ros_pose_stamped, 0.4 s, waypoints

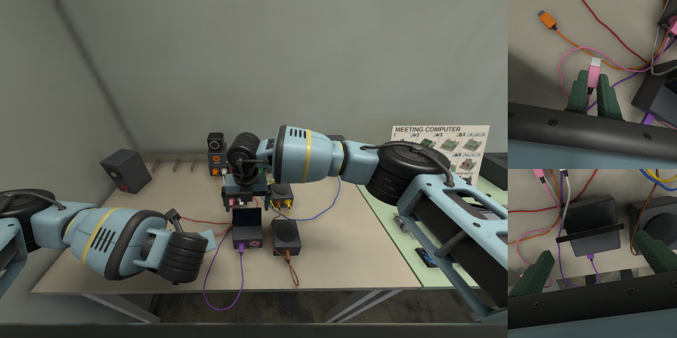R 443 22 158, -1 0 -100, 5 -100 0, 110. L 360 172 101, 53 22 -82, 40 -92 1, 14. Base. Head 0 40. Camera 115 0 590, 76 0 -64, 0 -100 0
right_pose: {position: {x: 0.4433, y: 0.0215, z: 0.1576}, orientation: {x: 1.000, y: 0.025, z: -0.003, w: 0.001}}
right_gripper: {position: 0.1098}
left_pose: {position: {x: 0.3595, y: 0.1719, z: 0.1010}, orientation: {x: -0.933, y: -0.195, z: -0.296, w: 0.055}}
left_gripper: {position: 0.0138}
base: {forward: 0.0000, left: 0.0000, turn_left: 0.000}
head: {pan: 0.001, tilt: 0.701}

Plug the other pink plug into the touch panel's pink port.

right_pose: {position: {x: 0.4437, y: 0.0213, z: 0.1588}, orientation: {x: 1.000, y: 0.025, z: -0.001, w: 0.001}}
left_pose: {position: {x: 0.3230, y: 0.0260, z: 0.0778}, orientation: {x: -0.953, y: -0.050, z: -0.298, w: 0.009}}
left_gripper: {position: 0.0000}
base: {forward: 0.0001, left: 0.0002, turn_left: 0.000}
